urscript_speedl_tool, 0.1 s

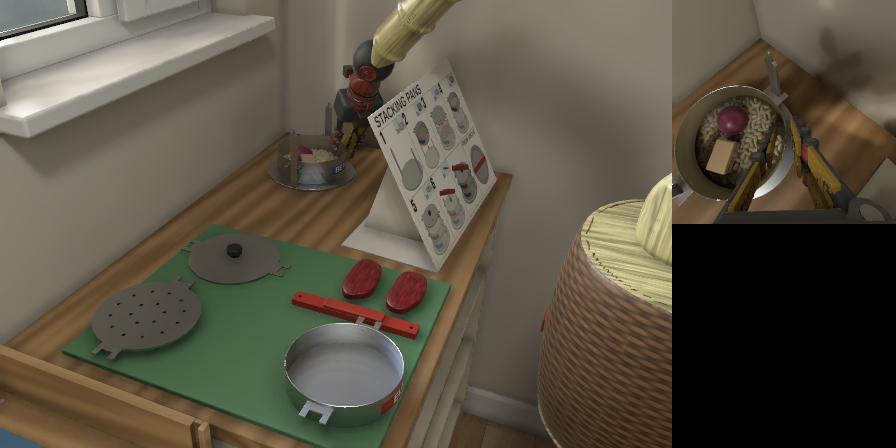R 29 571 1327, -19 86 47, 93 0 38, 22. Base. Camera 626, 1 51 86, 100 -2 0

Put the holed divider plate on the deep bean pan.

speedl(in_tool([0.026, -0.001, -0.047, 0.02, 0.03, 0.01]), a=5)
rq_move(213)
set_base([0.000, 0.000, 0.00])
